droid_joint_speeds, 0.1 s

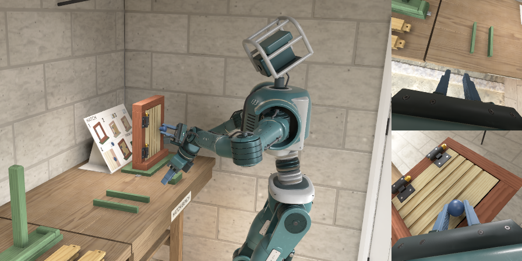R joints 31 57 -50 40 -145 -66 -20, 563 -539 182, 89 32 34, -12 -55 83, 32. L joints 89 74 -99 134 56 -60 54, 428 238 200, 53 -16 -84, -27 -96 1, 30. Torso joints 444. Base. Camera 201 1813 804, 8 -96 -25, -100 -9 4

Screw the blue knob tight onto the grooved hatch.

[0.04, -0.03, -0.02, -0.05, -0.03, -0.01, 0.01, 0.78, 0.00, 0.00, 0.00, 0.00, 0.00, 0.00, 0.00, 0.73, 0.000, 0.000, 0.000, 0.00]
